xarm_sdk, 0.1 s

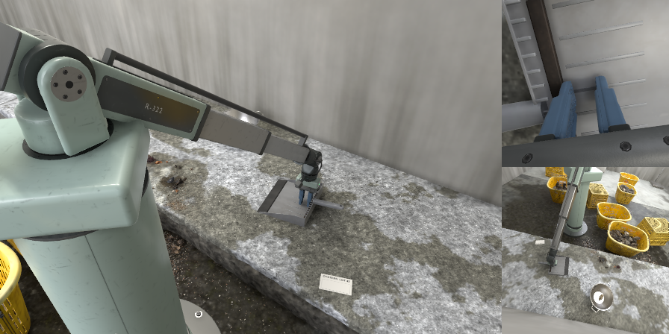R 555 -633 20, -14 10 -98, 55 83 1, 25. Camera -584 -273 1119, 79 -9 -61, -13 -99 -2
arm.set_servo_cartesian([554.6, -632.7, 19.8, 179.7, -10.0, 146.6])
arm.set_gripper_position(227)

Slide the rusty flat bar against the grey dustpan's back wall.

arm.set_servo_cartesian([553.2, -635.8, 19.7, 180.1, -10.0, 146.6])
arm.set_gripper_position(228)
